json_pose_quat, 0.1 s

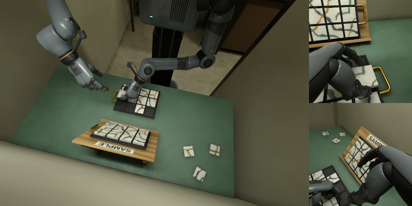R 502 -208 278, -27 32 -91, 83 56 -4, 42, tips 17 6 124, 27 86 125, 6 44 75, -13 40 66. L 426 -165 51, -1 -59 -81, -99 -8 7, 31, tips 17 -13 124, 26 -76 125, 6 -45 64, -14 -42 57. Base. Camera 797 70 825, -42 -5 -91, -23 97 5
{"right": {"position": [0.502, -0.208, 0.278], "rotation": [0.198, -0.461, -0.861, -0.081], "gripper": 0.042, "thumb": [0.017, 0.006, 0.124], "index": [0.027, 0.086, 0.125], "middle": [0.006, 0.044, 0.075], "ring": [-0.013, 0.040, 0.066]}, "left": {"position": [0.426, -0.165, 0.051], "rotation": [0.232, 0.708, -0.636, 0.202], "gripper": 0.031, "thumb": [0.017, -0.013, 0.124], "index": [0.026, -0.076, 0.125], "middle": [0.006, -0.045, 0.064], "ring": [-0.014, -0.042, 0.057]}, "base": [0.000, 0.000, 0.000]}

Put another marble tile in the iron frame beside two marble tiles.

{"right": {"position": [0.502, -0.207, 0.278], "rotation": [0.200, -0.460, -0.861, -0.080], "thumb": [0.017, 0.007, 0.124]}, "left": {"position": [0.426, -0.163, 0.045], "rotation": [0.219, 0.720, -0.635, 0.172], "gripper": 0.016, "thumb": [0.019, -0.025, 0.123], "index": [0.025, -0.065, 0.123], "ring": [-0.013, -0.042, 0.057]}}
